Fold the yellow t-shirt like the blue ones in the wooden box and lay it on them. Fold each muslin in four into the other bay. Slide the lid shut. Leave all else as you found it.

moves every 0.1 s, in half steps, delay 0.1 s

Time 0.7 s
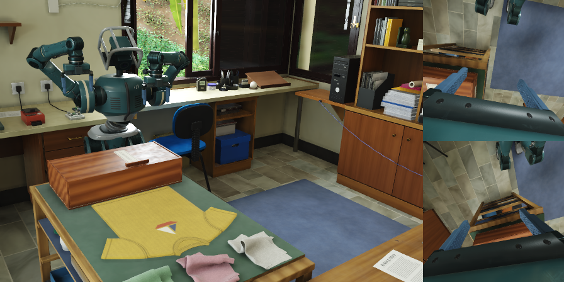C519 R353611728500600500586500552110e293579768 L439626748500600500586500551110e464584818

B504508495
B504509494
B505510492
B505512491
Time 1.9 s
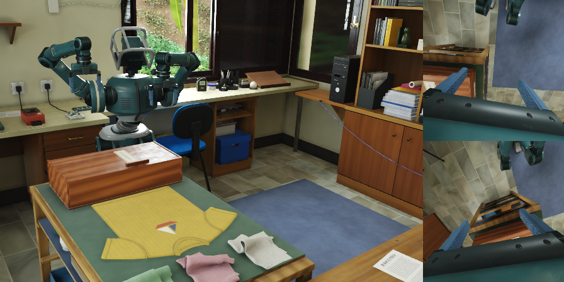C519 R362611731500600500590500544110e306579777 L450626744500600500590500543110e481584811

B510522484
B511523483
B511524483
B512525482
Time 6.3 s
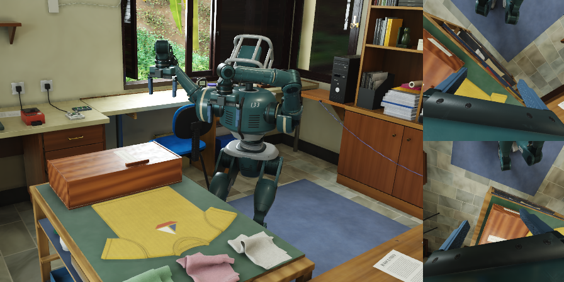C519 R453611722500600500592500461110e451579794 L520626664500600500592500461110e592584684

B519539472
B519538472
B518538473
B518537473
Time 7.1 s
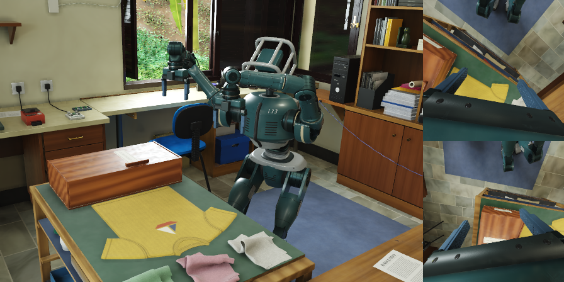C519 R468611712500600500585500447110e478579783 L525626644500600500584500446110e598584652

B517534475
B516533476
B516533477
B515532477
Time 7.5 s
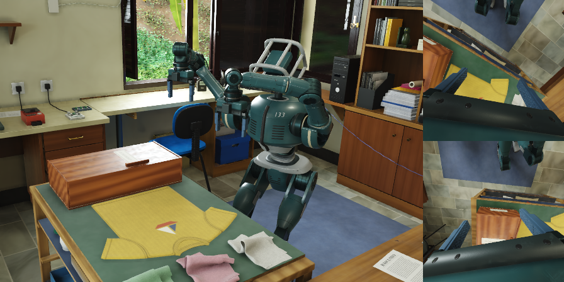C519 R473611707500600500581500441110e486579778 L525626635500600500581500441110e599584640

B515531477
B515530478
B514530479
B513529480
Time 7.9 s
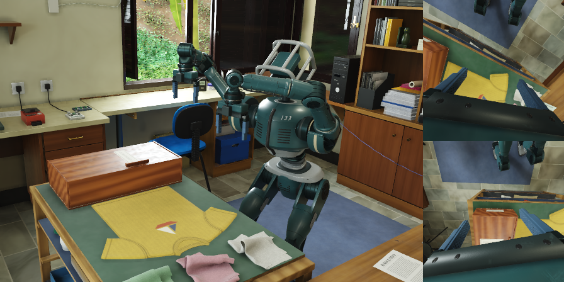C519 R479611701500600500576500435110e499579770 L526626626500600500576500435110e600584623

B513527480
B513526481
B513526482
B512525482
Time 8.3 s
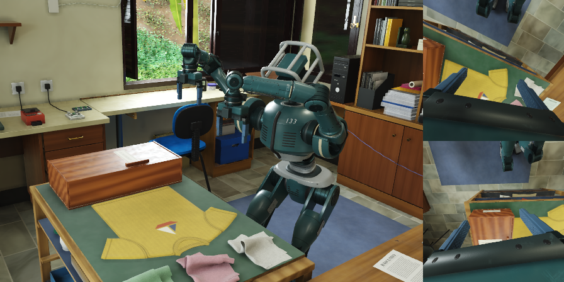C519 R483611696500600500572500431110e507579764 L525626618500600500572500430110e599584612

B511523483
B510522484
B510521485
B510520485
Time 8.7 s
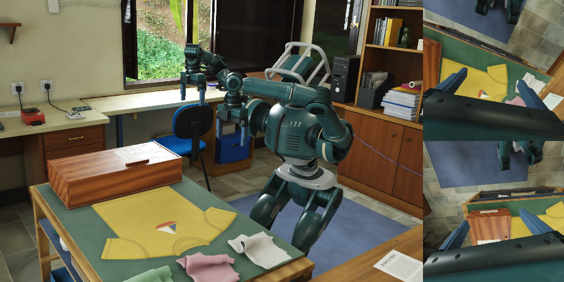C519 R487611691500600500569500428110e513579758 L525626612500600500568500427110e598584602

B509519486
B508518487
B508517488
B508516489
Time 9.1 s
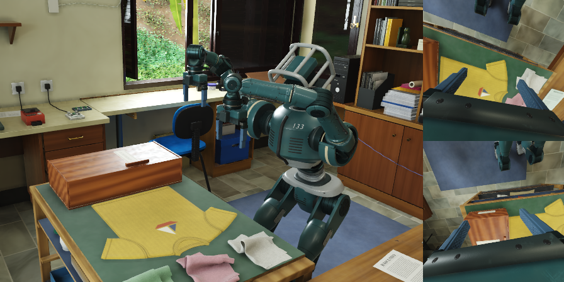C519 R489611688500600500566500425110e518579754 L524626606500600500565500424110e597584594

B507515490
B506513491
B505512491
B505511492
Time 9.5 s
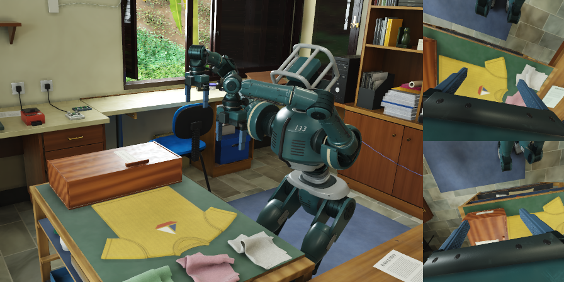C519 R491611685500600500564500423110e522579750 L524626602500600500563500422110e596584588

B504510493
B504508494
B503507495
B503505496
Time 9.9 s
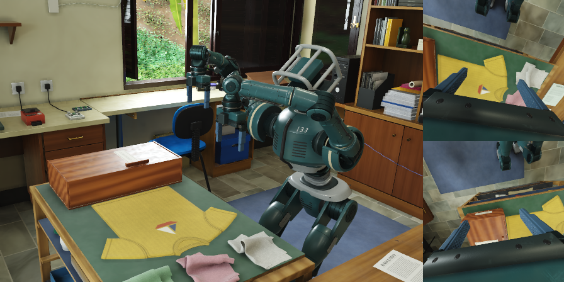C519 R492611683500600500562500422110e524579748 L523626600500600500561500421110e596584585

B502504497
B502503498
hold
hold
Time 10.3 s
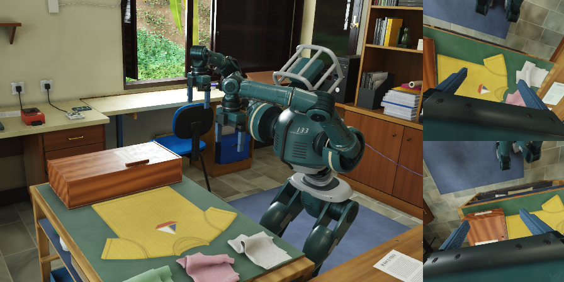C519 R493611682500600500561500421110e525579746 L523626599500600500561500420110e595584583

hold
hold
hold
R500498500 L500498500
R500490500e500490500 L500488500e500490500
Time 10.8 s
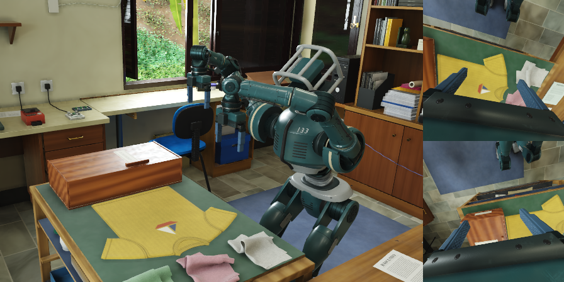C519 R493611682500600500561500421110e525579747 L523626599500600500561500420110e595584583

R500474500e500474500 L500474500e500474500
R500458500e501460498 L500460500e500460500
R500448500e502454496 L500450500e499456502
R500450500e501456498 L500450500e499456502
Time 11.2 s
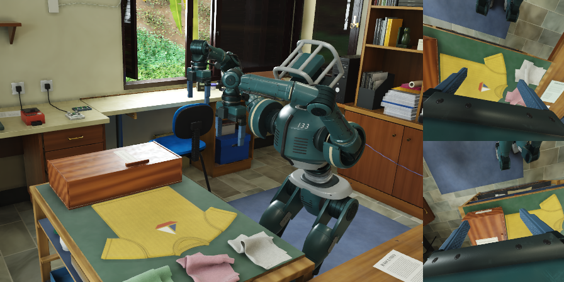C519 R493603682500600500561500421110e525571746 L523618599500600500561500420110e595576583

R500456500e500458500 L500454500e499458502
R500462500e500460500 L500460500e500458500
R500462500e500460500 L500462500e500460500
R500460500e500460500 L500460500e500460500
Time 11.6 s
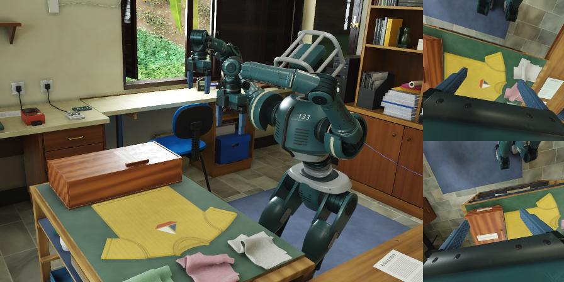C519 R493595682500600500561500421110e525565746 L523610599500600500561500420110e595569583

R500460500e500460500 L500460500e500460500
R500466500e499462502 L500466500e501460498
R500478500e497468505 L500478500e500466496
hold
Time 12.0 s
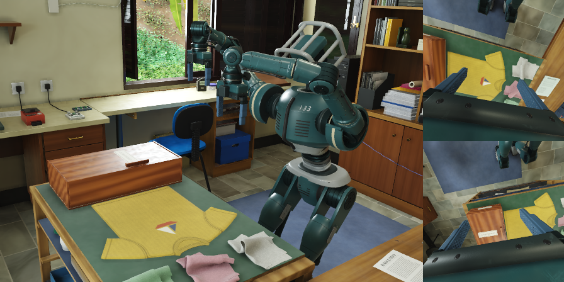C519 R493587682500600500561500421110e525556746 L523602599500600500561500420110e595561583

hold
hold
hold
hold
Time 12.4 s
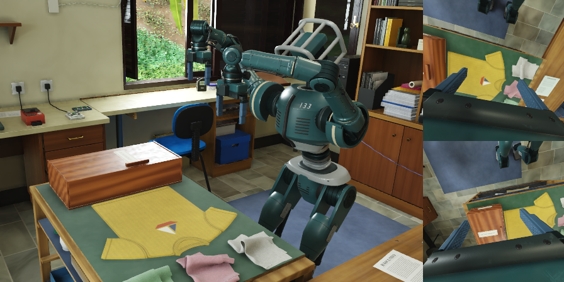C519 R493587682500600500561500421110e525554747 L523601599500600500561500421110e595559583

B502500500
B508499499
B515499498
B514499498
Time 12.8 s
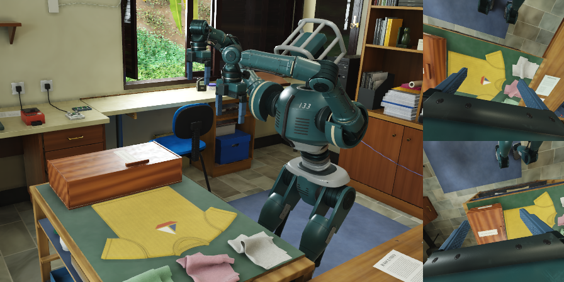C519 R490586681500600500561500421110e523554745 L520601598500600500560500420110e592559581

R498500499
B501500499
B500500499
B502500500
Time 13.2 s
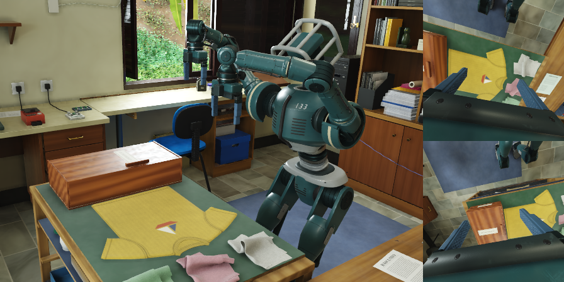C519 R489586680500600500561500421110e521554744 L518601597500600500560500420110e590559580

L496502498 B504499500
B506499499
B506499499
B507500499
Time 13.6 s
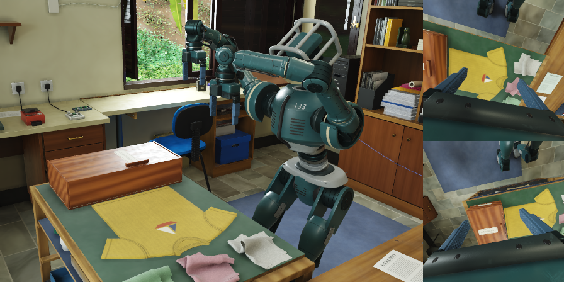C519 R487586679500600500561500421110e520554744 L516601596500600500560500420110e589559579

B507500499
B508499499
B509499499
B510499498
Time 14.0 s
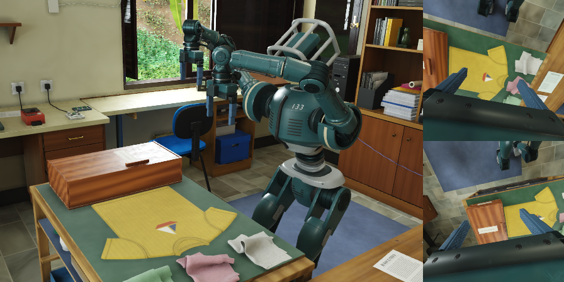C519 R484586678500600500560500420110e517554742 L513601594500600500560500420110e585559577

B510499498
B510499499
B510500499
B511500498
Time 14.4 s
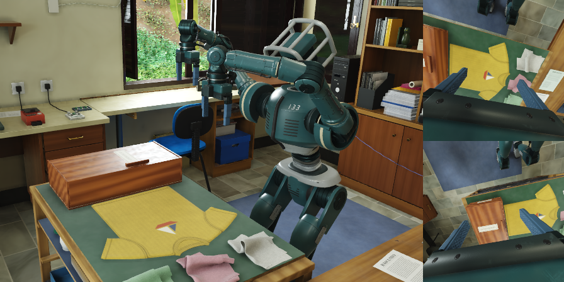C519 R480586676500600500560500420110e513554740 L509601592500600500559500420110e581559575

B511499498
B511499498
B510499499
B510499499
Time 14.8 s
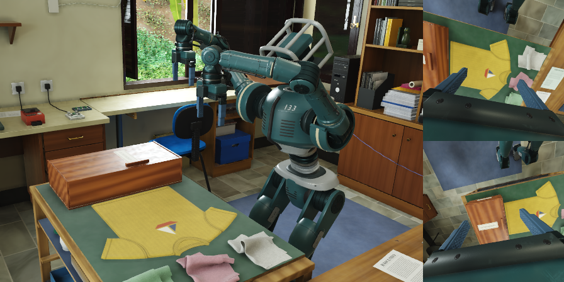C519 R476586674500600500560500420110e510554738 L504601590500600500559500419110e576559573

B510499499
B510499498
B509499498
B508499499
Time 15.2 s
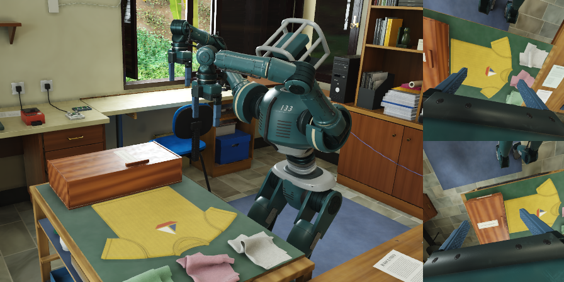C519 R473586673500600500559500420110e507554736 L501601589500600500559500419110e573559571

B507500499
B507500499
B506499499
B505499499
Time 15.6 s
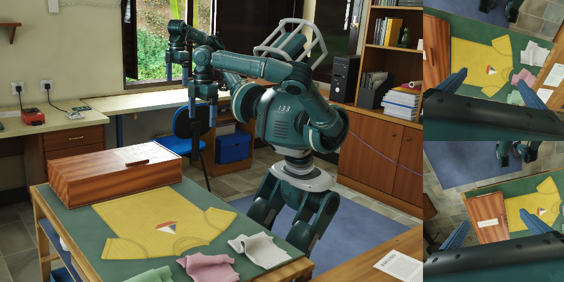C519 R470586671500600500559500419110e504554735 L498601587500600500558500419110e570559569

B504500499
B503500500
B502500500
hold
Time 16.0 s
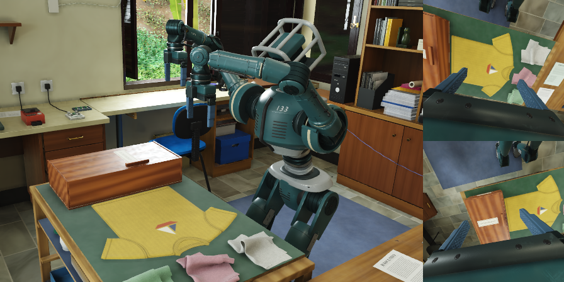C519 R469586670500600500559500419110e503554734 L496601586500600500558500419110e568559568

hold
B501500500
hold
B502500500
